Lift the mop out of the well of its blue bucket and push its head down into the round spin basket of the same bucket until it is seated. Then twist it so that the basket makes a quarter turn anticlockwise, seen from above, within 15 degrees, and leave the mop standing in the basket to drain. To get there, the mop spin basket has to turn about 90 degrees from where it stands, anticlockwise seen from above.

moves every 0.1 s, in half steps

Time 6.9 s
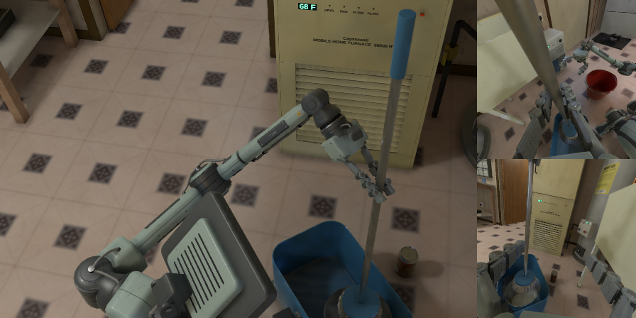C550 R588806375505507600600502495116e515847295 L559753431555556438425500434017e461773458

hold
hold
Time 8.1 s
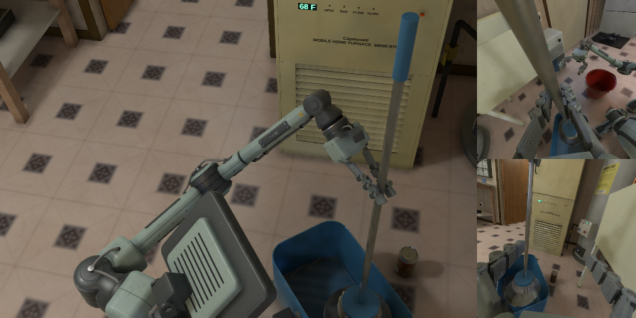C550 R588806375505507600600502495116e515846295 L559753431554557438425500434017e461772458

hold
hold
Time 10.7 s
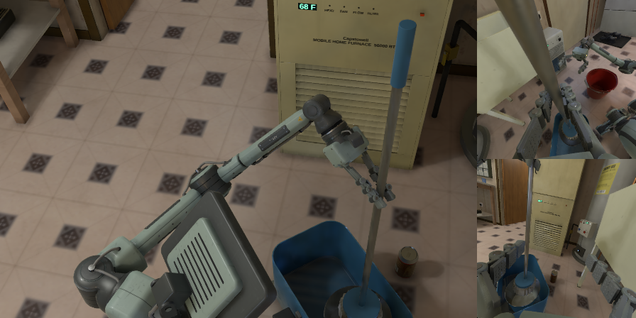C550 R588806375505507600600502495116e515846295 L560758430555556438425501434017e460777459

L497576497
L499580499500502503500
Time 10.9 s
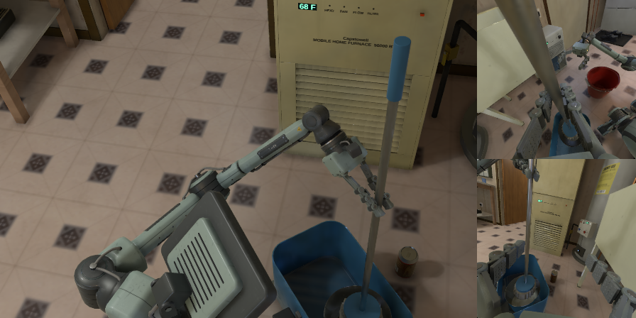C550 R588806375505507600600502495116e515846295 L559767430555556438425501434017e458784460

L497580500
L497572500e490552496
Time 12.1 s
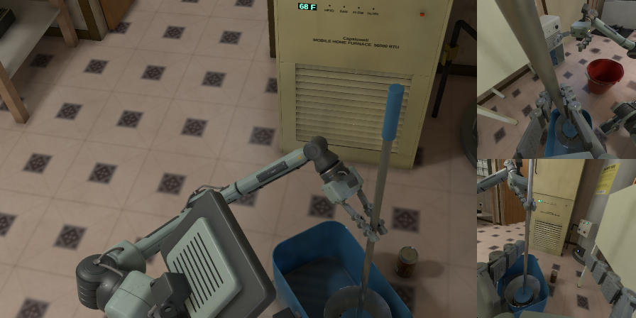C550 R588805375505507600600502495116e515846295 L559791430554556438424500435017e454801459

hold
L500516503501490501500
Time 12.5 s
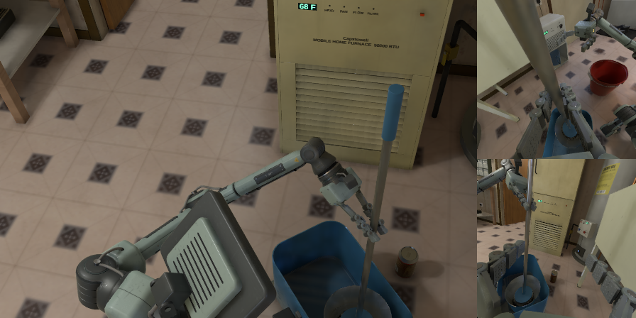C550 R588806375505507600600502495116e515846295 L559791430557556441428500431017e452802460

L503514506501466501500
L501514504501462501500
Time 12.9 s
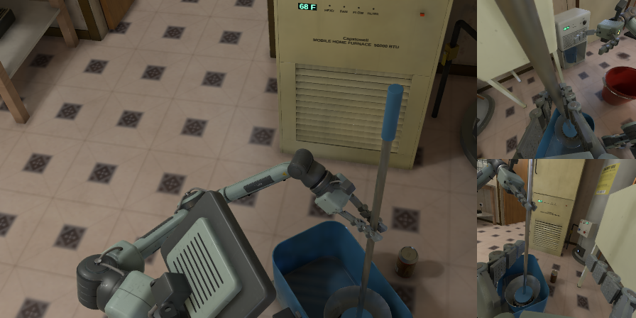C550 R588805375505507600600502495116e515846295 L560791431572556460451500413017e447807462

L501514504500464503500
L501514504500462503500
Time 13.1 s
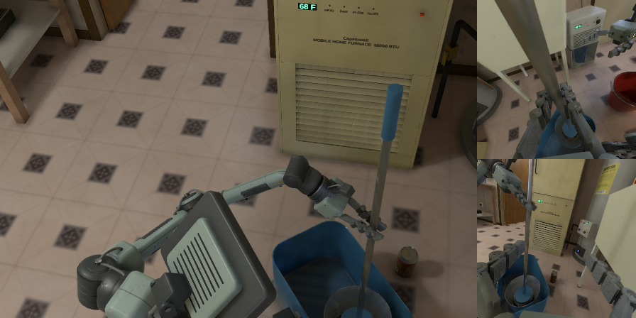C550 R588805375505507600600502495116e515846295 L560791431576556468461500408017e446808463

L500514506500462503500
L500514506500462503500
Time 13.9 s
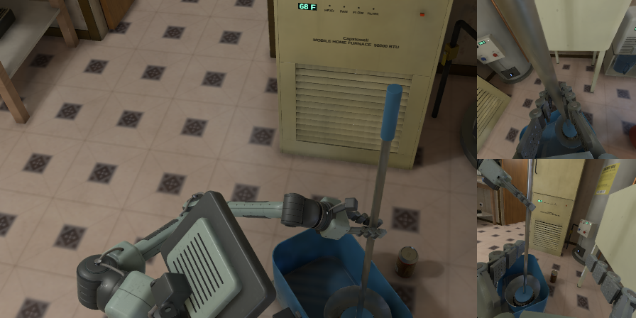C550 R588805375505507600600502495116e515846295 L560791432581556516520500402017e452805460

L500514506500462503500e518446507
L499514504500462503500e520438505
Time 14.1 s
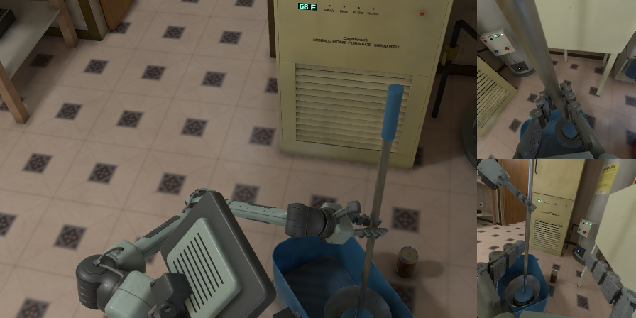C550 R588805375505507600600502495116e515846295 L560791432579556525530500405017e454799460

L499514504500462503500e524430501
L499514504500462503500e525432494
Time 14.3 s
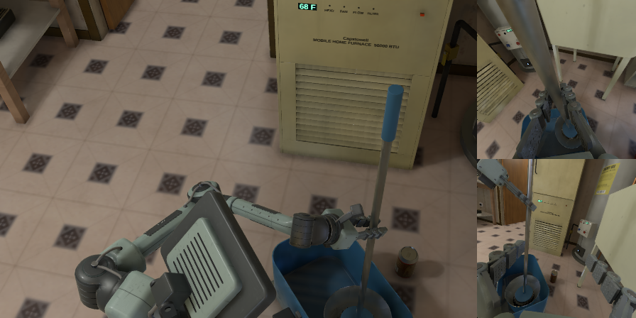C550 R588806375505507600600502495116e515846295 L560791433573556538547500411017e457791460

L497514506500464503500e525436488
L499514504500470503500e521444487
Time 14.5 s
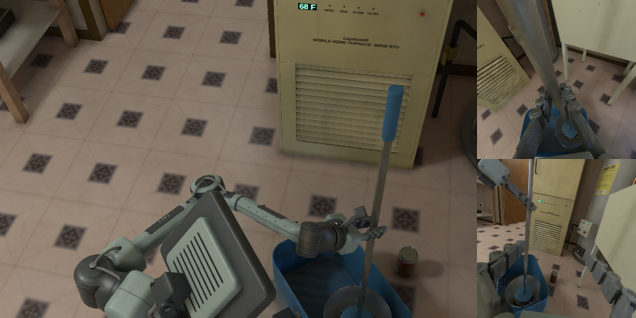C550 R588805375505507600600502495116e515846295 L559791433568556548558500419017e460784459

Re501506501 L499514504500478503500e517456488
L497514503500488503500e508476494
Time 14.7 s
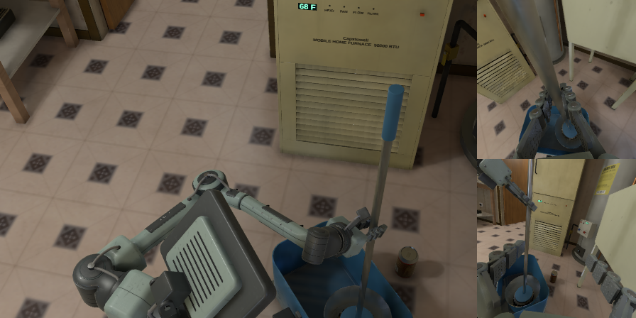C550 R588805375505507600600502495116e515846296 L560791433564556553564500423017e462778458

Le500496500
Re500498500
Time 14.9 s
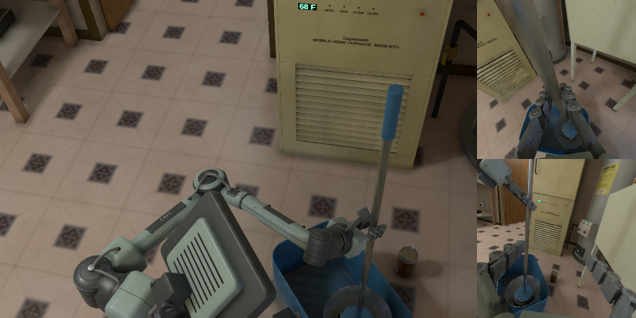C550 R588805375505507600600502495116e515846296 L559791433562556554566500425017e462777457

hold
hold
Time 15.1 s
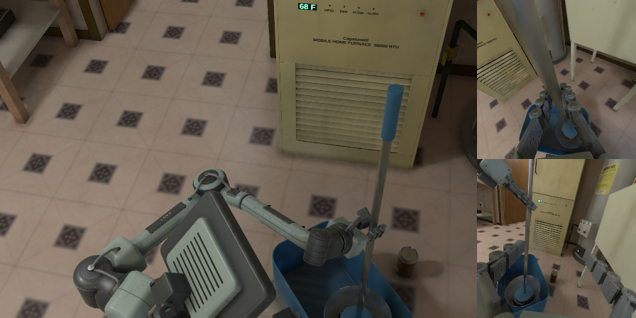C550 R588806374505507600600502495116e515847296 L559791433562556554566500425017e462778457

L500516503500500503540e496492504
L500514503500500503540e497484506
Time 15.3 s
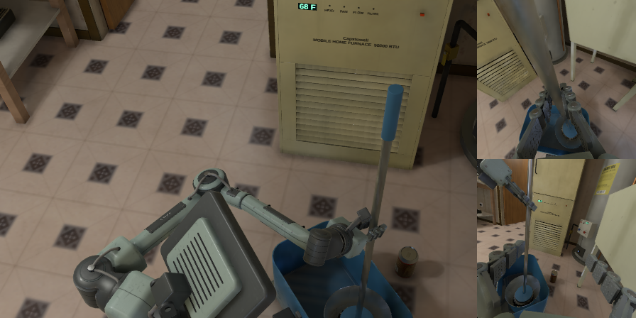C550 R588805375505507600600502495116e515846296 L559791433563556554566500425017e462777457

L500514503500498503540e499484501
L499512501500498503540e499482501
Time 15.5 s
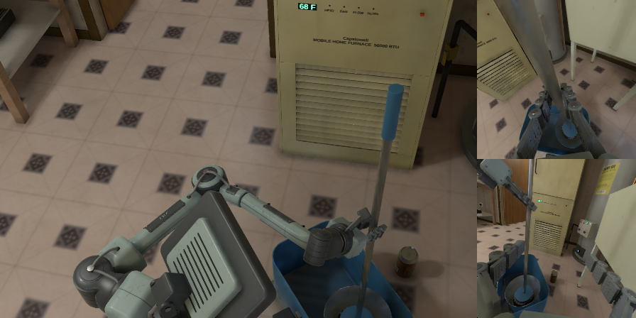C550 R588806375505507600600502495116e515846296 L559792433562557554566500425021e462775458

Re501502499 L491498494500500500540e494468503
L477496483500500500540e490454504
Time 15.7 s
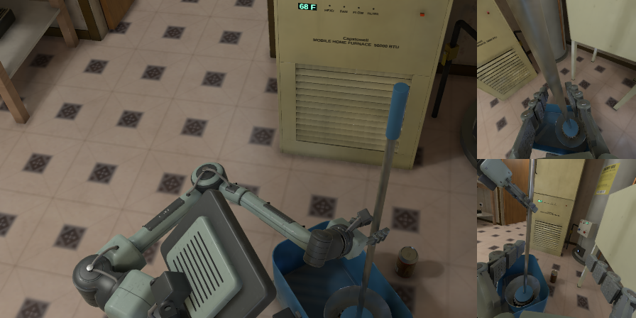C550 R588805375505507600600502495116e515846296 L559792433562557555566500425038e461772458

L456496468500500500540e486442506
L434490456500500500540e480426506
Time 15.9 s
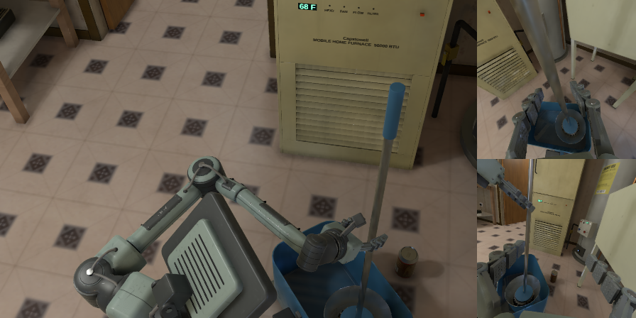C550 R588806375505507600600502495116e515847295 L554791430562556555566500425058e459766459

L420492456499500501540e477434506
L417496464500500503540e475444506
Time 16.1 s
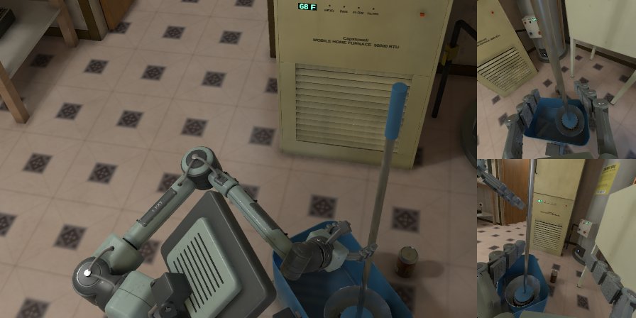C550 R588806375505507600600502495116e515846295 L545790424562556554566500425078e457758460

L422492477499498501538e470446507
L433494488499498501500e468448508
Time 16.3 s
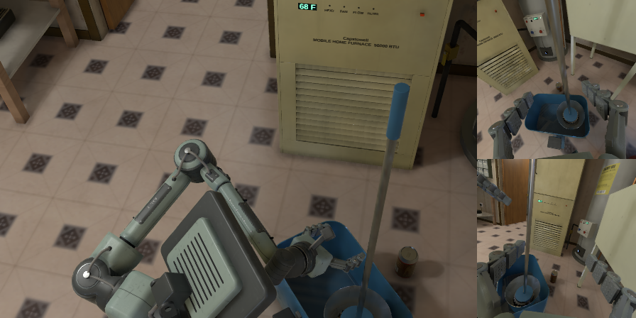C550 R588805375505507600600502495116e515846296 L537789422562556554566500425105e453752460

L462498496e479464502
hold
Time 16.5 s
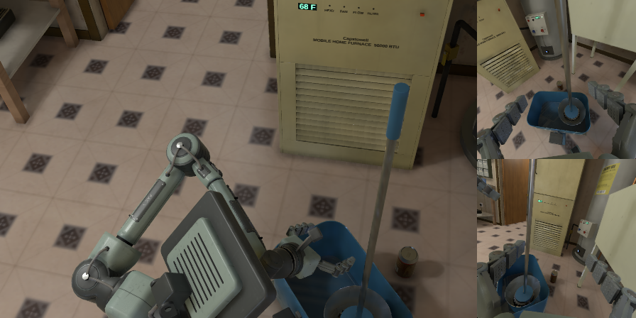C550 R588805375505507600600502495116e515846295 L532789421562556554566500425116e451747461

L500502500
hold
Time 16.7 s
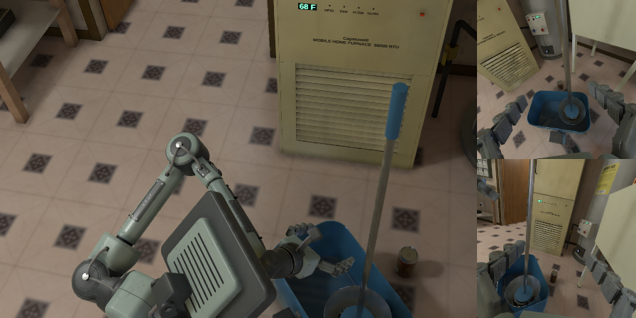C550 R588806375505507600600502495116e515846295 L532789421562557555566500425116e451747461

hold
hold
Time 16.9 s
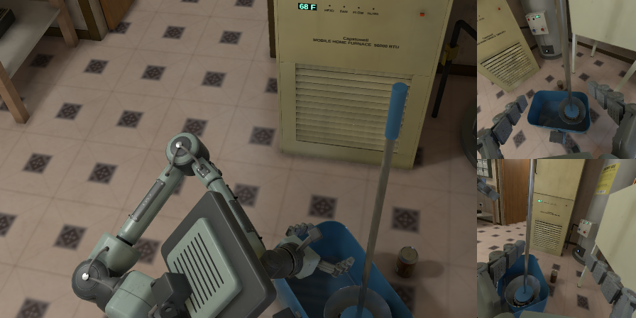C550 R588805375505507600600502495116e515846295 L532789421561557555566500425116e451747461

hold
hold
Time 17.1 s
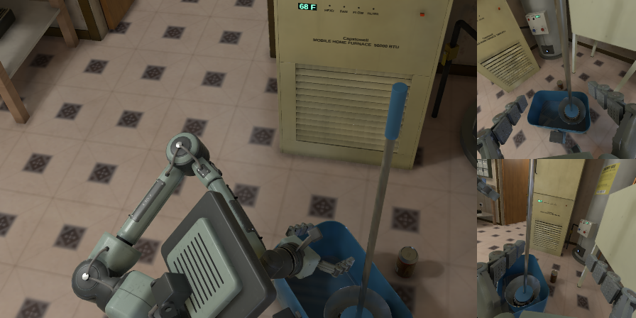C550 R588806375505507600600502495116e515846295 L532789421561557555566500425116e451747461

hold
hold
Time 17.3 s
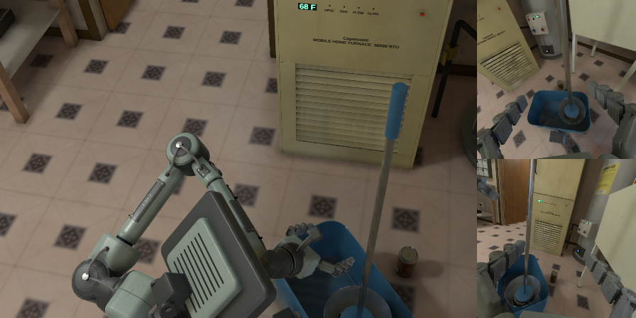C550 R588806375505507600600502495116e515846295 L532789421561557555566500425116e451747461

hold
hold
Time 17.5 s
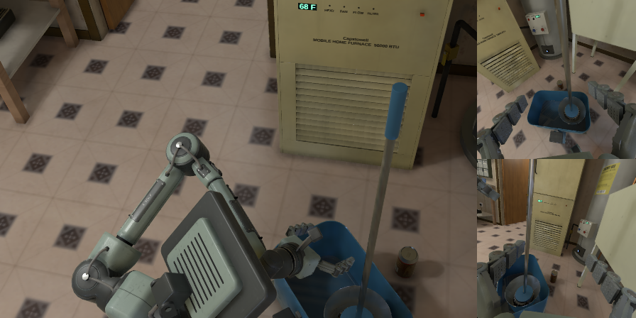C550 R588806375505507600600502495116e515846295 L532789421561557555566500425116e451747461

hold
hold
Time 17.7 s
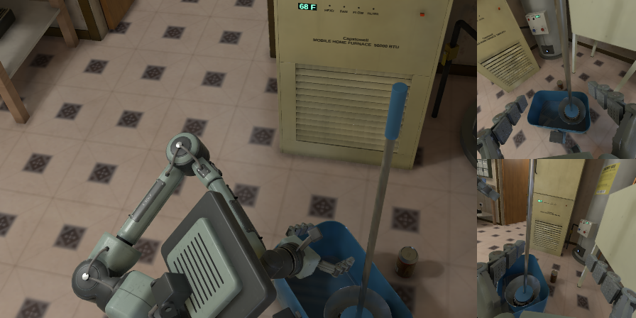C550 R588806375505507600600502495116e515846295 L532789421561557555566500425116e451747461

hold
hold
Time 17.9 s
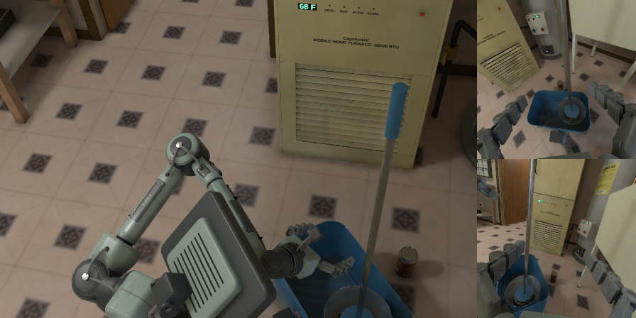C550 R588806375505507600600502495116e515846295 L532789421561557555566500425116e451747461

hold
hold
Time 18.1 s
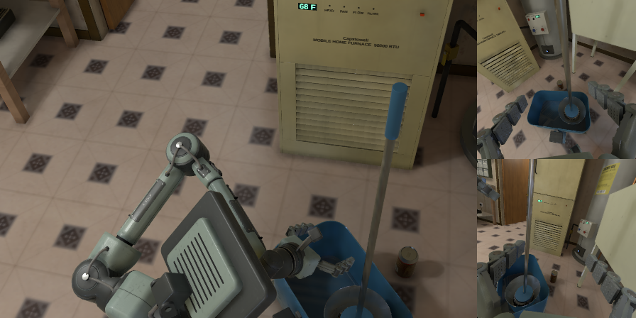C550 R588806375505507600600502495116e515846295 L532789421561557555566500425116e451747461

done
